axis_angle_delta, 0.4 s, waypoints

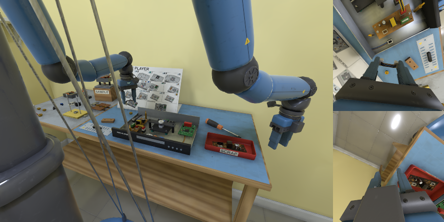R 406 -546 72, 0 0 -100, -62 78 0, 46. L 481 171 120, 0 0 -100, -79 61 0, 50. Base. Camera -198 -301 436, 85 31 -43, 35 -94 1

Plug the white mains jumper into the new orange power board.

right position: -0.1 0.0 0.0; rotation: 0.30 -0.95 0.08 0.1
left position: -0.5 -3.5 -0.6; rotation: 0.00 0.00 -1.00 37.2; gripper: 4.0
base: 0.0 0.0 0.0
